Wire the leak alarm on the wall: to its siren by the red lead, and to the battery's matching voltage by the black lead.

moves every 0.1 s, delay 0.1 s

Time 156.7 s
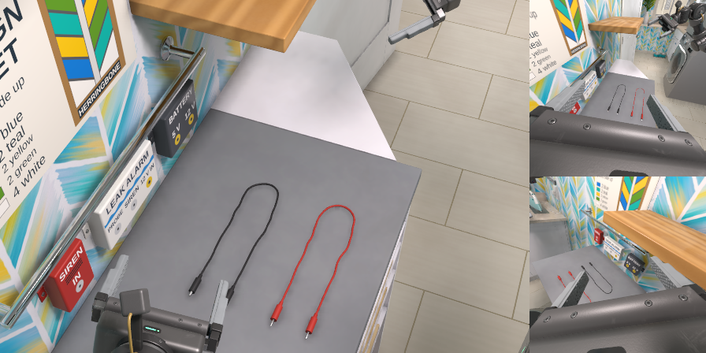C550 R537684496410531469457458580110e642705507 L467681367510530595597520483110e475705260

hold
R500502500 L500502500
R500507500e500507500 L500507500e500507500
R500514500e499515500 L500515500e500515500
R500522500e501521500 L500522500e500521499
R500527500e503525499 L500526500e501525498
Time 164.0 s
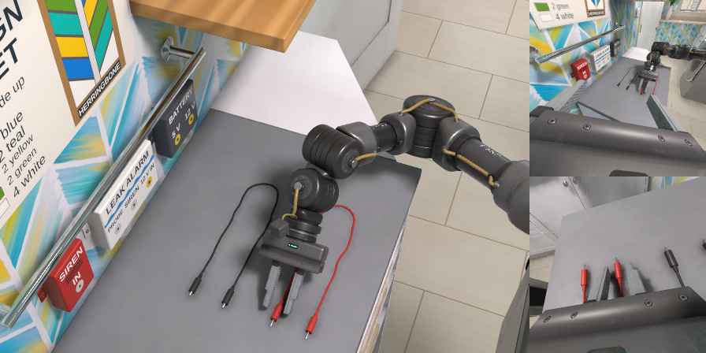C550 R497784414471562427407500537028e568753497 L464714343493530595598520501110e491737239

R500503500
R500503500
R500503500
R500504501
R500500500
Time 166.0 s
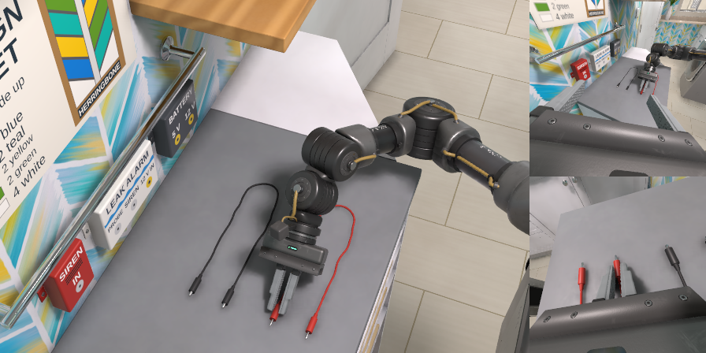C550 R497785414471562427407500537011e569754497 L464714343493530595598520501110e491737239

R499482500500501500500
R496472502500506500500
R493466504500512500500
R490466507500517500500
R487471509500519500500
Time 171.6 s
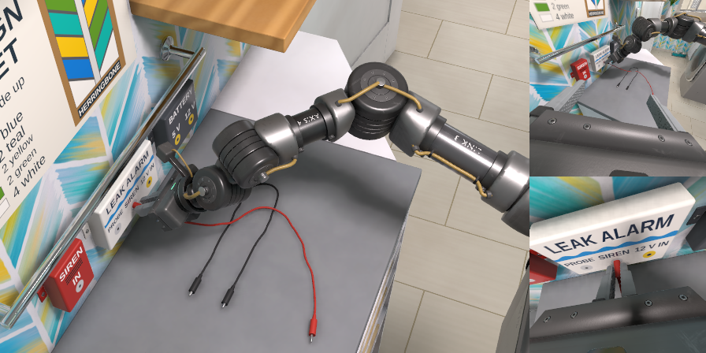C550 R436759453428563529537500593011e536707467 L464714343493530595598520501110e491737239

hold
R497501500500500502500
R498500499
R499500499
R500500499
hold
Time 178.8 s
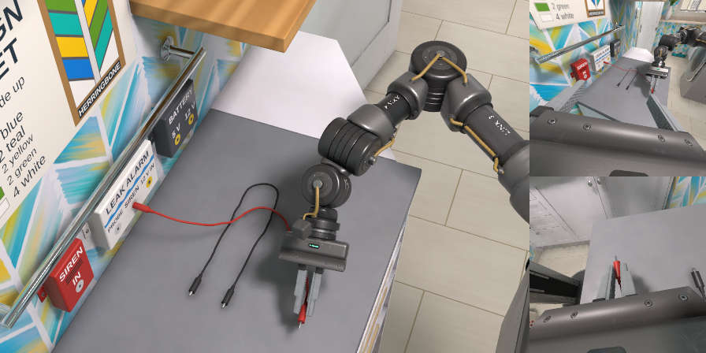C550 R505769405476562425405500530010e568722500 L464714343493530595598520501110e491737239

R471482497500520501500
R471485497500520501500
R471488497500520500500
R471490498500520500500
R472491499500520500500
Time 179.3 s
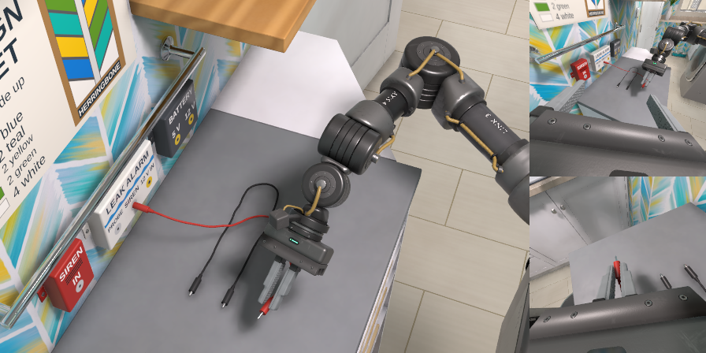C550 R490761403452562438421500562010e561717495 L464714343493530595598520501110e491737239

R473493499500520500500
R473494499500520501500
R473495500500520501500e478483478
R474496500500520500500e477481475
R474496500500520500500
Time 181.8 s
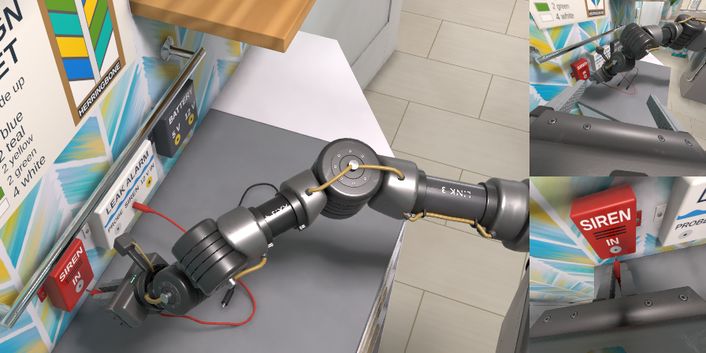C550 R424759407427562529537500593010e522707425 L464714343493530595598520501110e491737239

hold
hold
R500499500500501500500
R499499502
R497498502500501500500
R496499503500501500500
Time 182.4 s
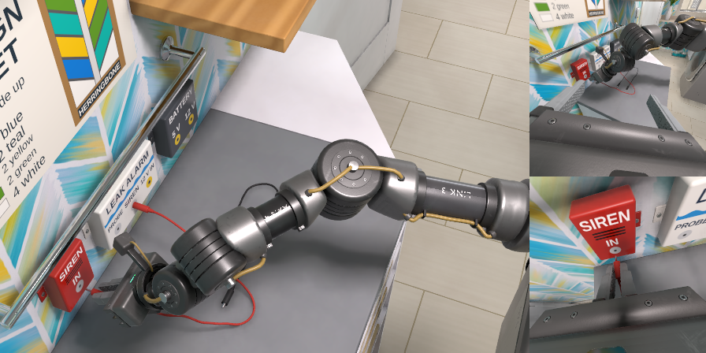C550 R424759408427562530538500593010e522707425 L464714343493530595598520501110e491737239

R495499503
R495500503
R495500502
R495500502
R495500502
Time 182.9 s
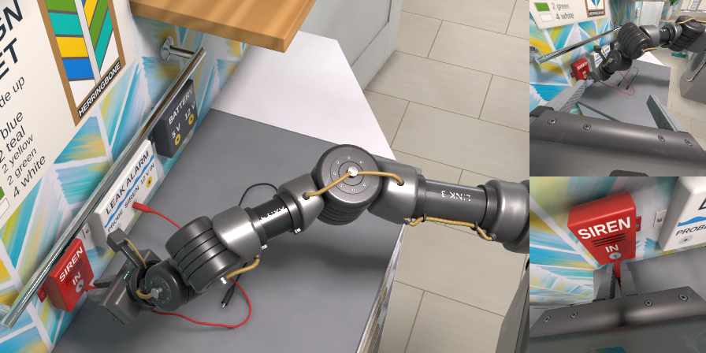C550 R421759409428562530538499592010e521708422 L464714343493530595598520501110e491737239

R494500503
R493500504
R492500504
R492501504
R491501505
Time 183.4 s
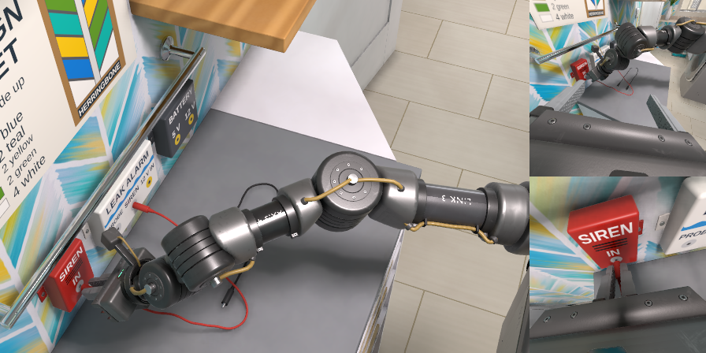C550 R419758410428563530538499592010e521709420 L464714343493530595598520501110e491737239

R489501506
R487501506
R486502507
R498502501500500500500
R498501502500500502500
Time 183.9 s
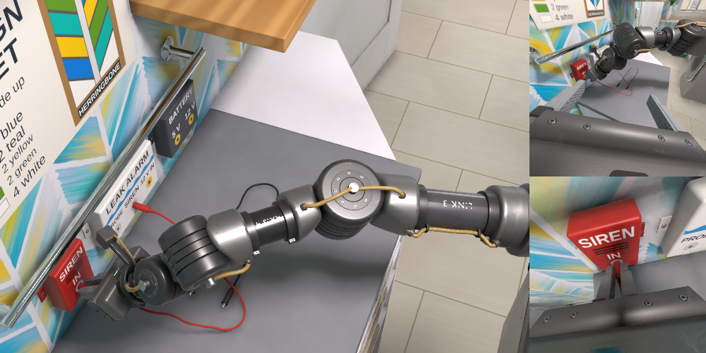C550 R418759410429563530538499592011e521710418 L465713343493530595598520501110e491737239

hold
hold
hold
hold
R499500501500501501500
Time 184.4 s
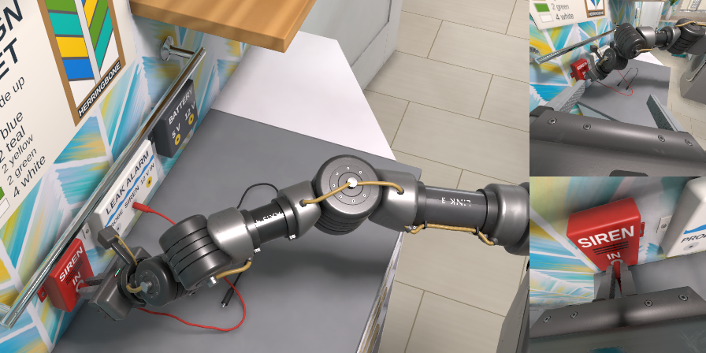C550 R418759410428562530538499593011e521710420 L464714343493530595598520501110e491737239

R501500501
hold
hold
hold
R501500501500500500517
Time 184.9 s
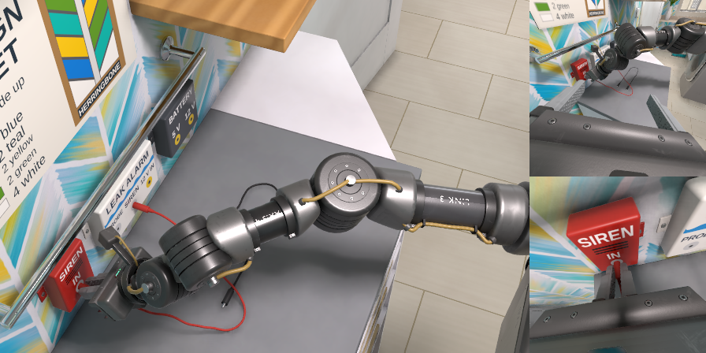C550 R418759410427562530538500592011e521710421 L463714343493530595598520501110e491737239

hold
hold
hold
hold
hold
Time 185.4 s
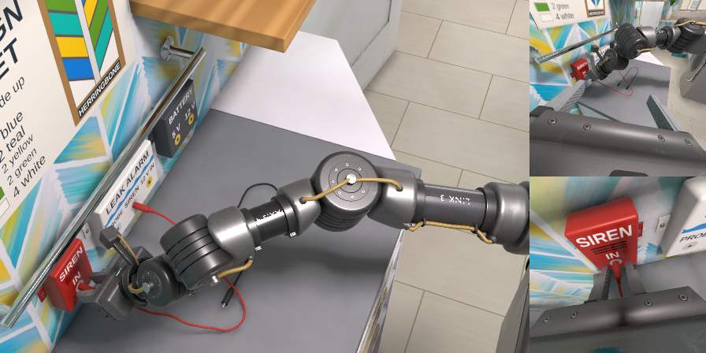C550 R418759410427562530538500592028e521710421 L464714343493530595598520501110e491737239

R504497499
R511493497
R520489498500498500500
R530488500500495500500
R534490503500490500500
R533494504500485500500
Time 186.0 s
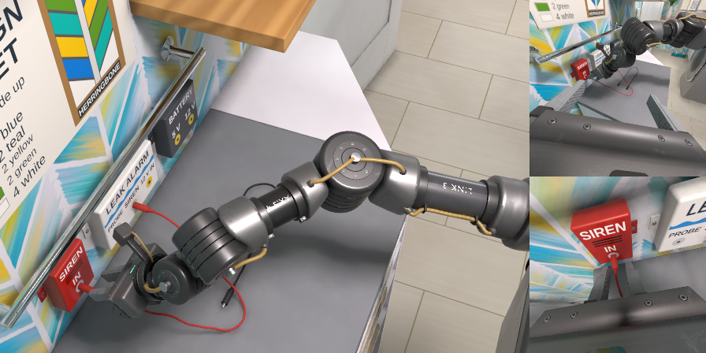C550 R428754410426561527534500594028e524703435 L463714343493530595598520501110e491737239

R528497505500481500500
R525499505500480499500
R523501504500480499500
R522502504500480500500
R521503504499479500500
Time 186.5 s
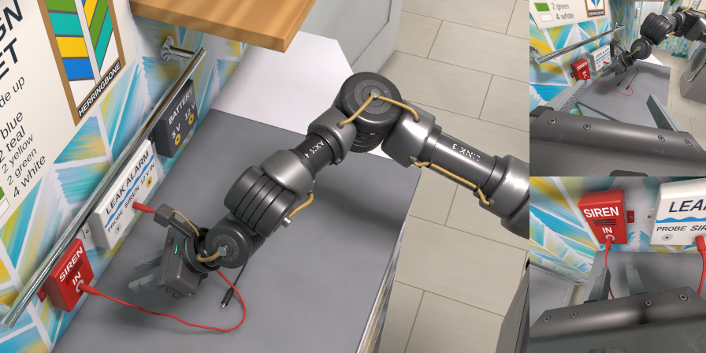C550 R441753412421561502502499600028e535702462 L464714343493530595598520501110e491737239

R520504504499480499500
R519505504500480499500
R518505504500480500500
R518505504500480500500
R519506505499480500500e522509526
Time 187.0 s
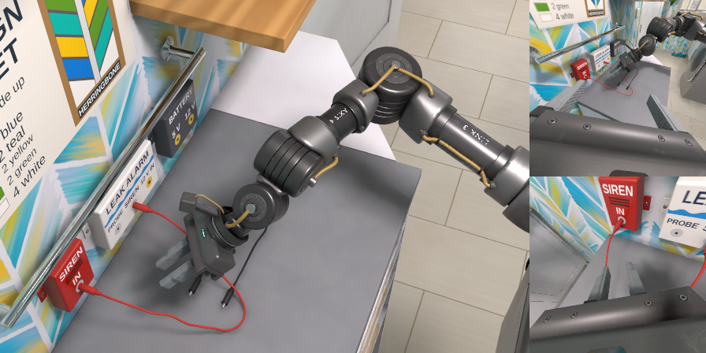C550 R451756414426562474467499594028e546708479 L464714343493530595598520501110e491737239

R519507506499480500500e520511523
R519508505500480500500e518512520
R519510505500480500500e515512516
R518511505500480500500e514510514
R518512506500481500500e511510511
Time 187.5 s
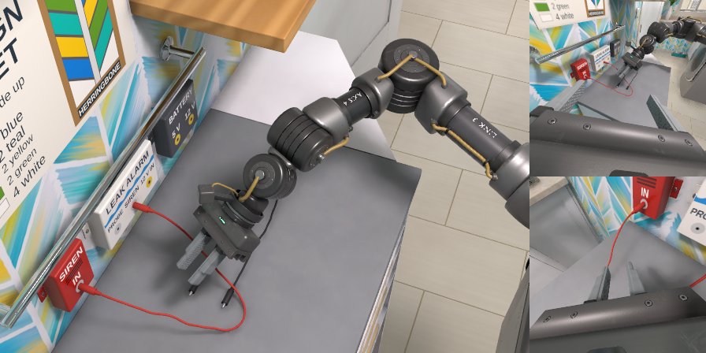C550 R461760417439562450436500577028e554713489 L464714343493530595598520501110e491737239

R519513506500481500500e510507509
R519516507499481499500e507509507
R519519507499480499500e504510505
R518525507500482500500
R517531506500485500500
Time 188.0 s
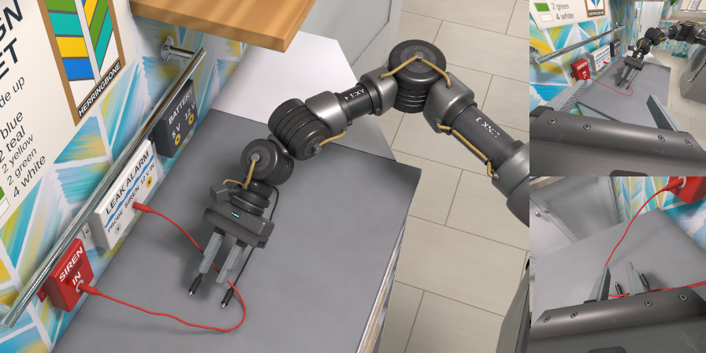C550 R471768420460562432414500551028e558718493 L464714343493530595598520501110e491737239

R512531505500490500500
R507526503500495500500
R503518501
hold
R500502500
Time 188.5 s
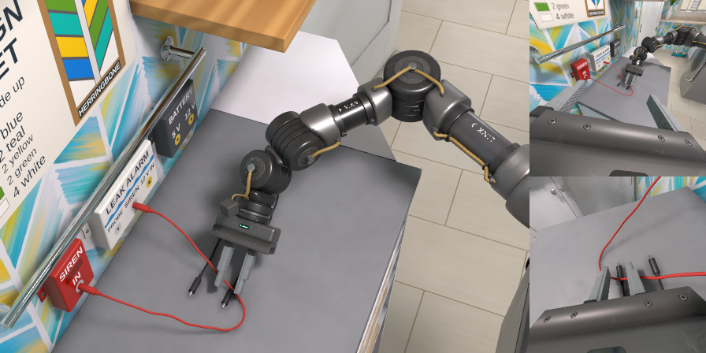C550 R475781422469562428408500540028e557724493 L464714343493530595598520501110e491737239

hold
hold
R497500495500498500496
R495502490500496500500
R494506489
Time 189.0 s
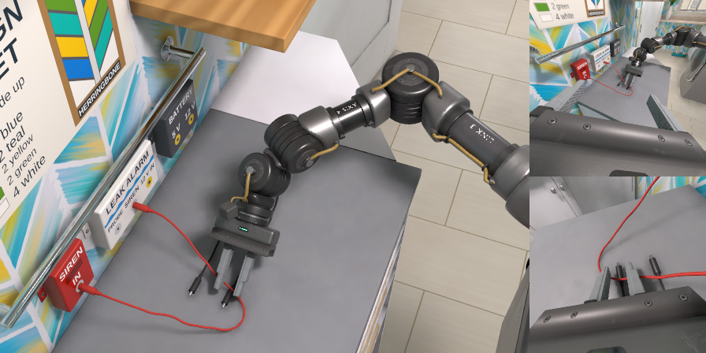C550 R474781420471561427407500537024e555724491 L464714343493530595598520501110e491737239

R496509492
R499508498
R502507504
R503504508
R504502510
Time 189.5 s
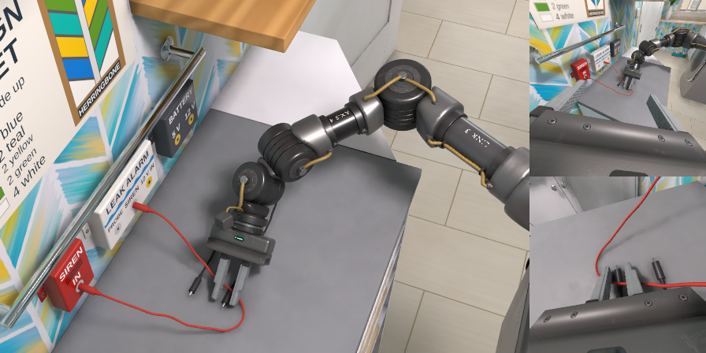C550 R474785420471562427407500536024e554726491 L464714343493530595598520501110e491737239

R504500510
R504500508
hold
R501500502
hold
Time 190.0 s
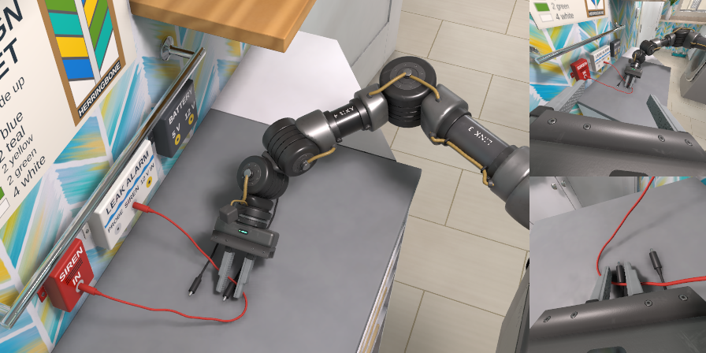C550 R475785423471562427407500536024e556726492 L464714343493530595598520501110e491737239

hold
hold
R500500501500503500500
R500500503500505500500
R501501505500507500500
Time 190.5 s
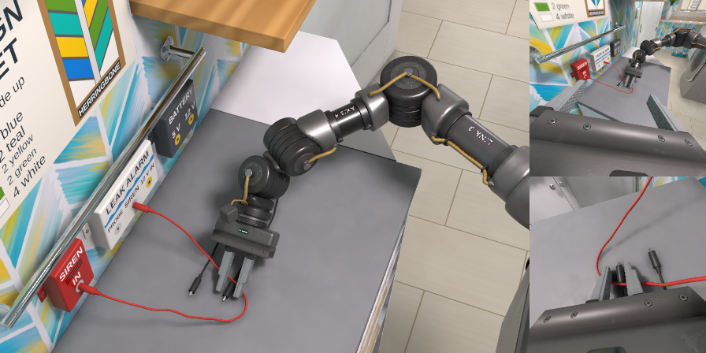C550 R475785424469562428408500540024e557726493 L463714343493530595598520501110e491737239

R501501505500507500500
hold
hold
hold
R500500500500500500490
R500500500500500500490
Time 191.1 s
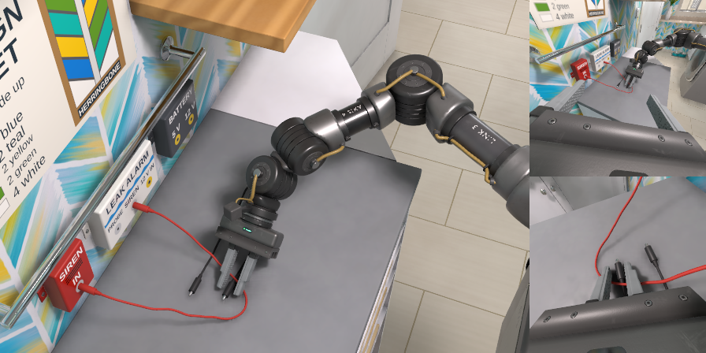C550 R475785425464562430411500545024e559727495 L464714343493530595598520501110e491737239

R500500500500500500490
R500500500500500500490
R500500500500500500486
hold
hold
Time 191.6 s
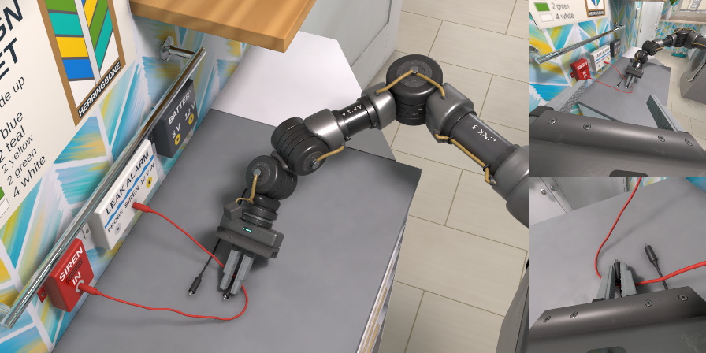C550 R475785425464562430411500545011e559727495 L464714343493530595598520501110e491737239

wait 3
R500492500
R500483501500502500500
R498474503500508500500
R496471505500514500500
R495471508500517500500
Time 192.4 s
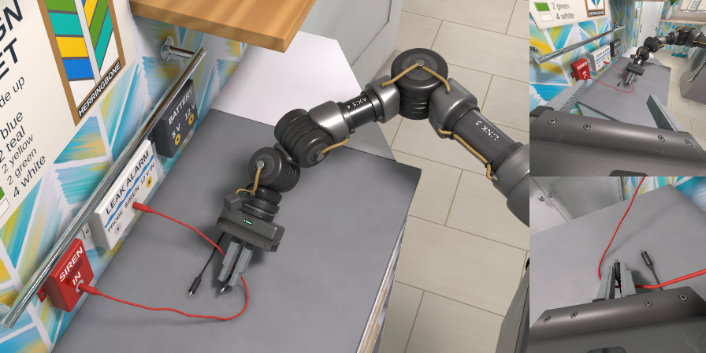C550 R474776426457562434416500555011e562723496 L464714343493530595598520501110e491737239

R494474510500519500500e511486505
R492477511500520500500e510484504
R492480512500520500500e507486502
R492482513500520500500
R491483515500520500500
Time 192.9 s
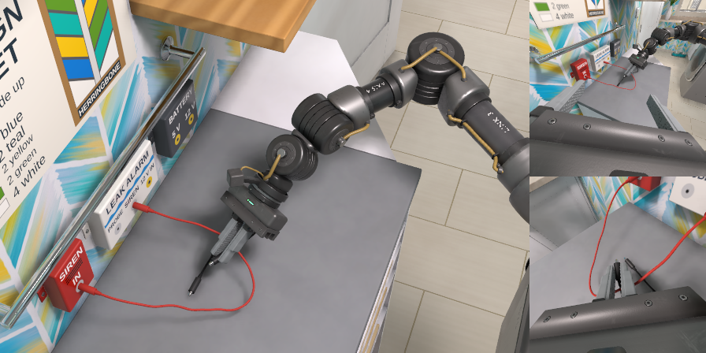C550 R470765432437562453440500580011e567716498 L464714343493530595598520501110e491737239

R491486516501521500500
R491488517501520500500
R490489517500520500500
R490491518500520500500
R489492519500520500500
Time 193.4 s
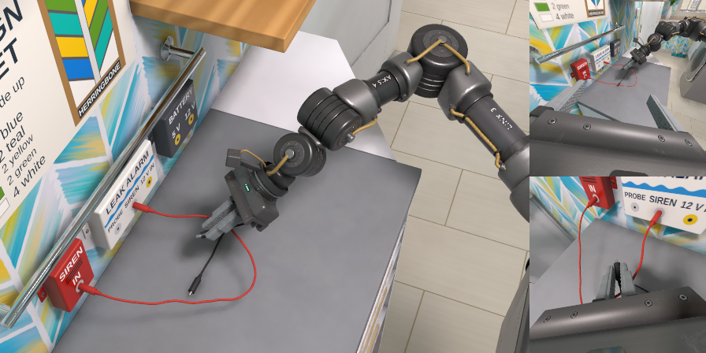C550 R465759441424562478472500596011e565711496 L464714343493530595598520501110e491737239

R489494520501520500500
R488495520501521500500
R488497520500521500500
R487498521500520500500
R486499523501520500500
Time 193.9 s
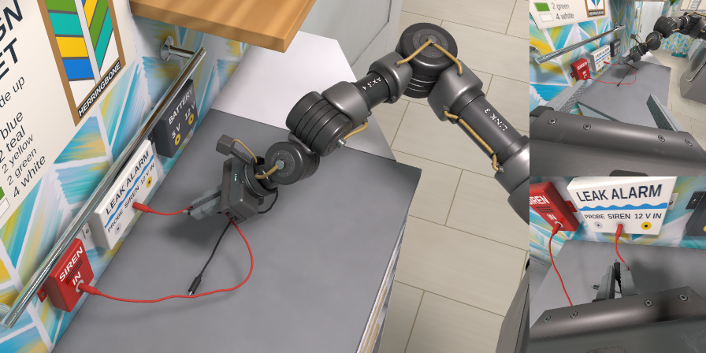C550 R459756451422562506508500600011e558706490 L464714343493530595598520501110e491737239

R484501524501520500500e479491480
R482503524500519500500e478493479
R480504522500515500500
R480505519500510500500
R483505515
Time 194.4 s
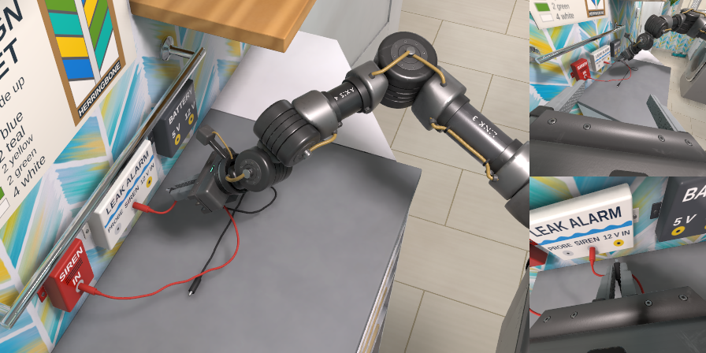C550 R449758462427562529536500593011e548704480 L463714343493530595598520501110e491737239

R487503510
R493501504
hold
hold
R500500500
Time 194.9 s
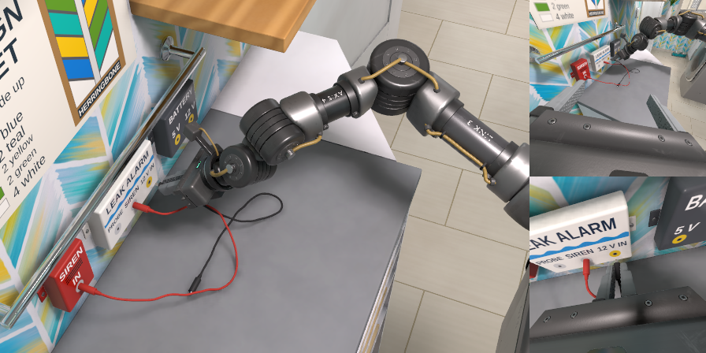C550 R445759465427562529537500593011e546706479 L464714343493530595598520501110e491737239

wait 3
R500500500
R499500500
R497500501
R495500501
R494500502
R495500502
